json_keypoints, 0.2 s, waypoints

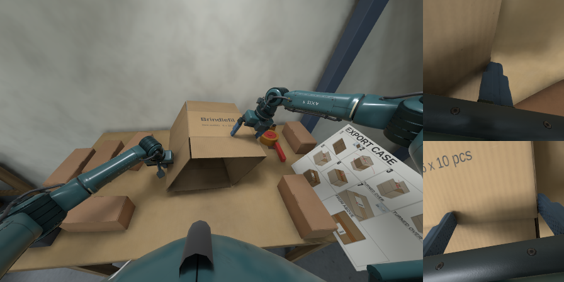R 591 -188 209, 19 35 -92, 12 -94 -33, 110. L 567 188 59, 35 1 -94, -6 100 -2, 0. Base. Head -4 41. Camera 112 -6 600, 75 -5 -66, -7 -100 0
{"right": {"points": [568.5, -229.3, 318.9, 583.5, -126.8, 230.1, 598.9, -248.5, 187.3]}, "left": {"points": [525.7, 187.1, 171.2, 566.5, 197.8, 58.4, 567.7, 177.9, 58.7]}, "base": [0.0, 0.0, 0.000], "head": [-0.070, 0.717]}

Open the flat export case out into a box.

{"right": {"points": [554.9, -185.8, 330.8, 563.7, -87.5, 237.1, 576.9, -209.3, 198.5]}, "left": {"points": [508.7, 190.7, 204.1, 552.1, 167.0, 94.3, 551.0, 147.4, 99.9]}}
